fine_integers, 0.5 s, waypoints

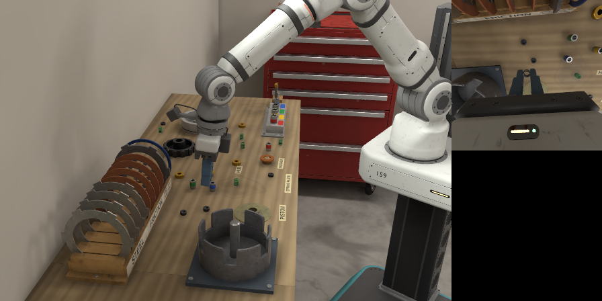R 614 -277 100, 6 -8 -100, -84 -54 -1, 13. Base. Camera 1360 407 666, -69 -58 -44, -64 76 0
61410,-27699,9954,27189,-14893,1357,1287,0,0,0

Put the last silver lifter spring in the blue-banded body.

42169,-35088,9965,27160,-14885,1274,0,-7,-1,0
